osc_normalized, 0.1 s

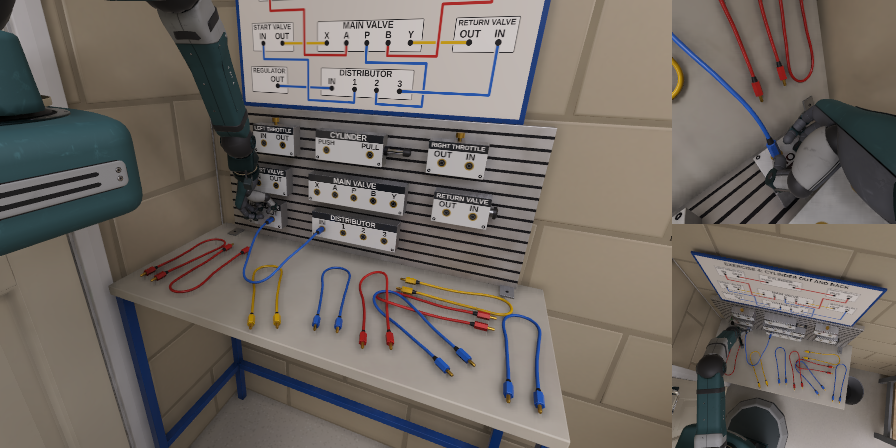R 673 198 89, 56 -43 -71, -8 82 -56, 11, tips 17 29 106, 18 65 108, 6 44 74. Camera -61 -391 466, 82 42 -39, 47 -88 2

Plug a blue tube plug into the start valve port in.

[-0.001, -0.003, 0.083, 0.000, 0.000, 0.000, 0.72, 0.000, 0.000, 0.000, 0.000, 0.000, 0.000, 0.000, 0.000, 0.000]
